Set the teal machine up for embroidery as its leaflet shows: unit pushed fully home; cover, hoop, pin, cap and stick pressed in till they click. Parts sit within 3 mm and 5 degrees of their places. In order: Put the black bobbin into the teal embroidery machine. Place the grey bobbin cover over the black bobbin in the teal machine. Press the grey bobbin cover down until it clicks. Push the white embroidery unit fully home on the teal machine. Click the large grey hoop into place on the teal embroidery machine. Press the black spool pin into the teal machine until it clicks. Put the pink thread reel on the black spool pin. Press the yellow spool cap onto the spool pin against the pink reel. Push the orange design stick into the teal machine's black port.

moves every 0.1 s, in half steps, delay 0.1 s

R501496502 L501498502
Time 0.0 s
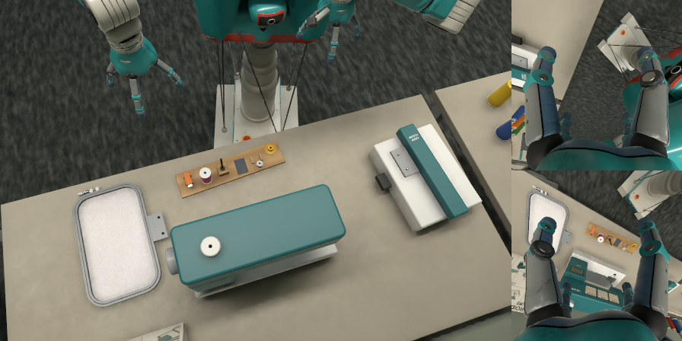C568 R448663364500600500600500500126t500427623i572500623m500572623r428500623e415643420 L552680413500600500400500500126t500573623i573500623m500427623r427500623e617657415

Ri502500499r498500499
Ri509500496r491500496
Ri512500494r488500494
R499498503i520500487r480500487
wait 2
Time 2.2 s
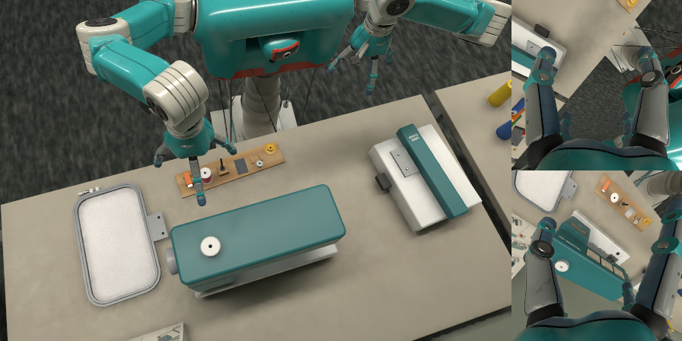C568 R477664316500600500598500519126t500427623i596500608m500572623r404500608e434643364 L570680382499600500402499481126t500573623i573500623m500427623r427500623e633657394

B526502471
hold
R500496504
R500494506 L499496509
hold
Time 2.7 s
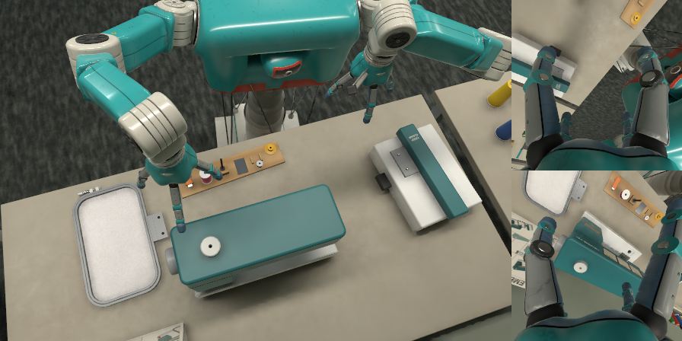C568 R470663311501600500599499513126t500427623i596500608m500572623r404500608e431643362 L567680372500600500401500487126t500573623i573500623m500427623r427500623e631657382

hold
hold
L500496504
hold
hold
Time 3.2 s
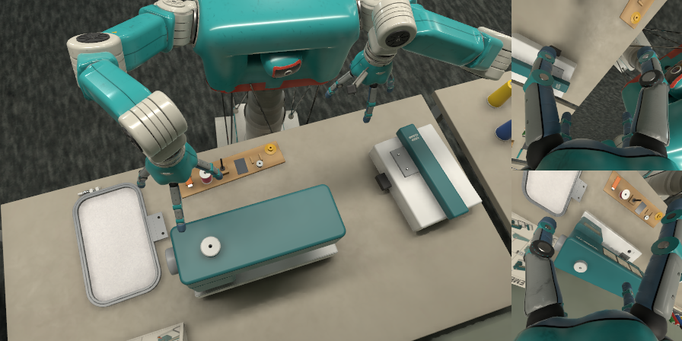C568 R471663311500600500599500513126t500427623i596500608m500572623r404500608e431643362 L567680372500600500401500487126t500573623i573500623m500427623r427500623e632657382

hold
R507512512500482500500t500506500m500494500e489498504 B500500500
R515528522500462500500t500512500m500488500e480494510
R521540528500444500500t500512500m500489500e477488517
R525548533500434500500t500510499m500490499e477494513
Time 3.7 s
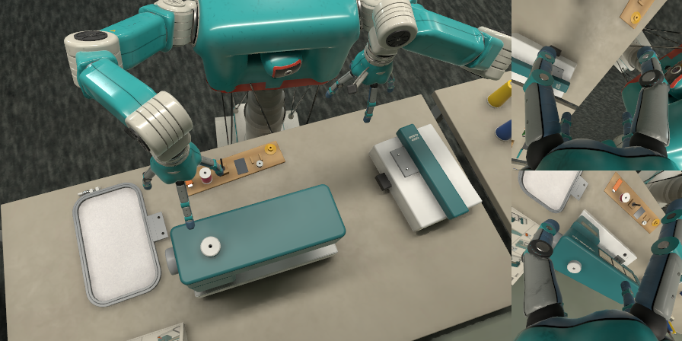C568 R472666313500600500597500526119t500434624i596500608m500566624r404500608e429643363 L567680372500600500401500487126t500573623i573500623m500427623r427500623e632657382

R529554536503430501500t500506500m500490500e478510504
R529556536503428501500t500505500m500489500
R528554534502428499500t500505500m500488500
R529554536502428499500t500506500m500489499
R529554536502428499500t500507500m500489495
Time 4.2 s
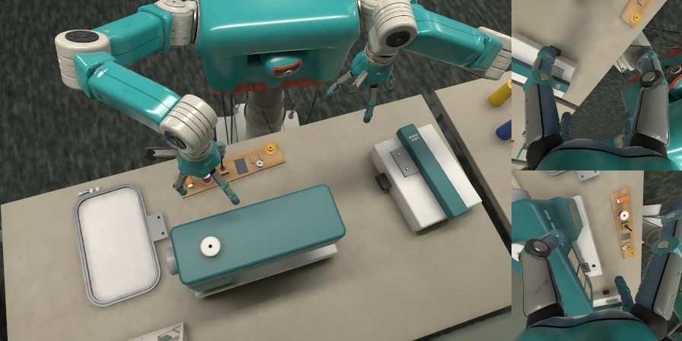C568 R479681322499600501561500579091t500446623i596500608m500550623r404500608e423645364 L567680372500600500401500487126t500573623i573500623m500427623r427500623e632657382

R528554534504430499500t500508500m500488491
R528554534504428499500t500508499m500487489
R529554536502428499500t500508497m500488492
R529554536502428499500t500509494m500489496
R529554536504430499500t500510492m500497499
